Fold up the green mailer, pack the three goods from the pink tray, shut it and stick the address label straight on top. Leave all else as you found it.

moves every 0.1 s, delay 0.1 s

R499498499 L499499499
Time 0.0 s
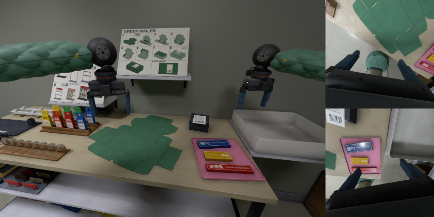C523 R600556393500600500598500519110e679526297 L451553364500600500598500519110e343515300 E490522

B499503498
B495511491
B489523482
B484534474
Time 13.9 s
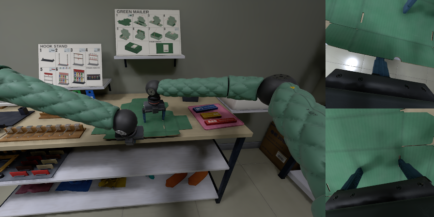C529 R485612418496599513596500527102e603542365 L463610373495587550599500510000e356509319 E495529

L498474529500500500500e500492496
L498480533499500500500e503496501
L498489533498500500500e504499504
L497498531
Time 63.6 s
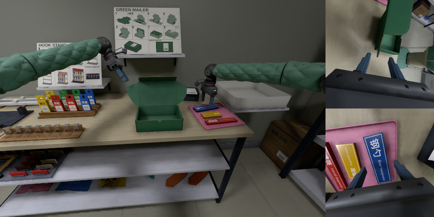C529 R571602451500600500467500594078e637527343 L445558435552583480508472404050e363530331 E495529

hold
hold
hold
R500499500 L498500500
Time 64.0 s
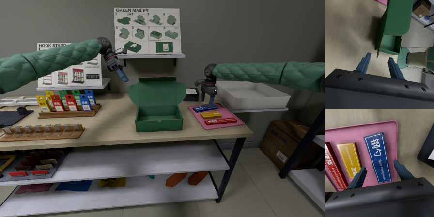C529 R571602452500600500467500594078e637527344 L446558436552583481509472404050e364530331 E495529

hold
hold
hold
R500508499
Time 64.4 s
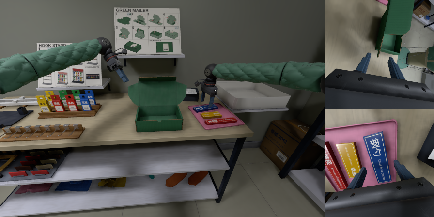C529 R571602452500600500467500594078e637527344 L445558436552583481509472404050e364530332 E495529

R500517499
R500518499
R500511499
R500504499
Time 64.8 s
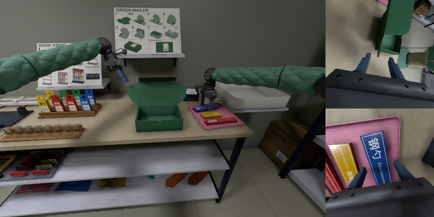C529 R571608452500600500467500594078e637530344 L445558436552583481509472404050e364530331 E495529

hold
hold
R499498499500500500473
R499498499
hold
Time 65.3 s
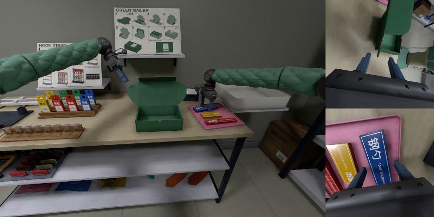C529 R572609452500600500467500594078e637531344 L445558436552583481509472404050e364530332 E495529

hold
hold
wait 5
R499496498
hold
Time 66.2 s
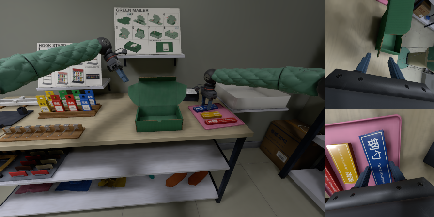C529 R571609452500600500467500594054e637531344 L445558436552583481509472404050e364530331 E495529

hold
hold
R498469497501501500500e493491503
R496443493501502500500e494479499
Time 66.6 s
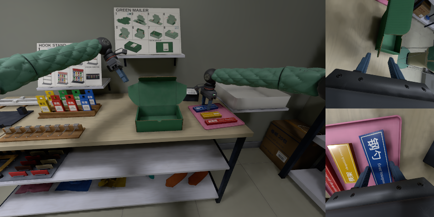C529 R571609452500600500467500594054e637531344 L445558436552583481509472404050e364530331 E495529

R488436477500504500500e499474493
R479454460500505500500e505481490
R472475448500506500500e509488489
R468491441500506500500e509492490
